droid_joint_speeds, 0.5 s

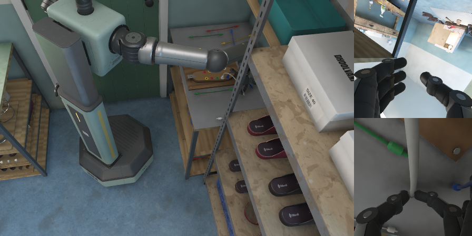R joints 89 68 -114 67 -64 -2 99, 506 -647 816, 5 -19 -98, 99 -12 7, 6, tips 0 -14 143, 23 90 139, 0 9 144, -23 88 140. L joints 36 27 -138 67 -68 43 -126, -80 304 652, -99 -9 -6, 11 -95 -30, 22, tips 0 21 145, 23 -19 147, 0 -19 147, -23 -19 147. Torso joints 726. Base. Camera -577 -866 2089, 46 28 -84, 57 -82 4

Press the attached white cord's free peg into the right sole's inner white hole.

[0.00, 0.00, 0.00, 0.00, 0.00, 0.00, 0.00, 1.00, 0.000, 0.000, 0.000, 0.000, -0.013, 0.007, 0.000, 0.000, 0.000, 0.000, -0.003, 0.003, 0.00, 0.00, 0.00, 0.00, 0.00, 0.00, 0.00, 0.83, 0.000, 0.000, 0.000, 0.000, 0.000, 0.000, 0.000, 0.000, 0.000, 0.000, 0.000, 0.000, 0.000, 0.000, 0.000, 0.000]
